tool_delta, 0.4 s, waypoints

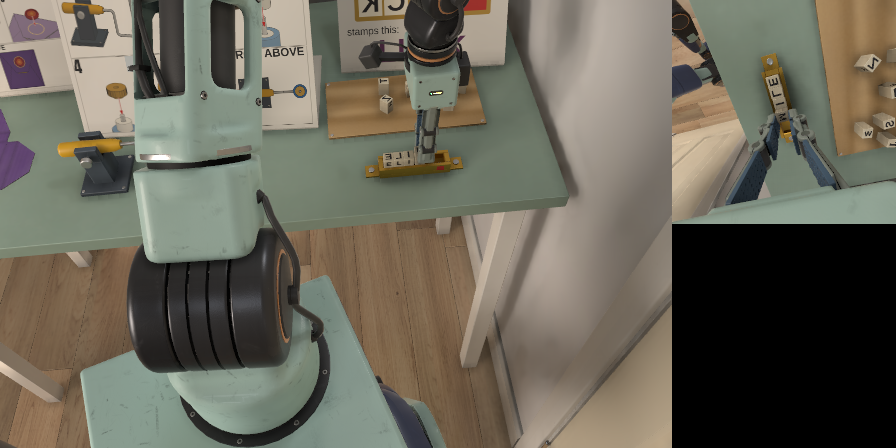R 83 687 617, 0 100 0, -6 0 100, 17. Base. Camera 1560, -7 82 57, 100 8 0

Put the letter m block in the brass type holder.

R502500510500500500492 B500500500
